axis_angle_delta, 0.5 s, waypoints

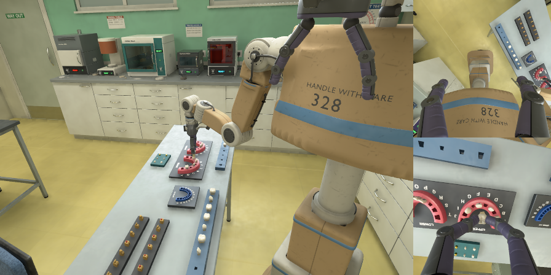R 10 -623 105, 1 1 -100, 80 60 2, 9, tips 0 -13 145, 0 13 146. L 281 -43 576, 0 0 -100, 0 -100 0, 126, tips 0 75 146, 0 -74 147. Base. Camera 684 73 679, -66 -59 -46, -66 75 -3

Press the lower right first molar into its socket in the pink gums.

right position: -8.3 -7.7 -0.2; rotation: -0.02 0.03 1.00 17.2; gripper: 0.0; thumb: 0.0 2.5 -1.4; index: 0.0 -3.7 -2.4
left position: 0.0 0.0 0.0
base: 0.0 0.0 0.0
